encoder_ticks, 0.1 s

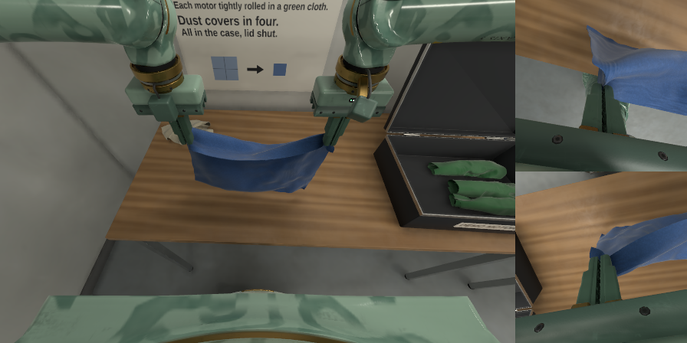R joints 118 38 -105 114 137 -99 102, 406 -148 341, 1 0 -100, 0 100 0, 2. L joints 117 38 -104 113 137 -101 103, 411 148 340, 0 0 -100, 1 -100 0, 2. Torso joints 400. Base. Head 0 54. Camera 119 0 626, 58 0 -81, 0 -100 0
3393,2485,850,3348,3606,923,3214,2,3376,2480,863,3330,3612,902,3223,2,400,0,0,2048,2049,2667

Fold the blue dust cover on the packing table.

3408,2496,849,3385,3615,927,3235,3,3391,2488,861,3363,3621,906,3243,3,400,0,0,2048,2049,2666
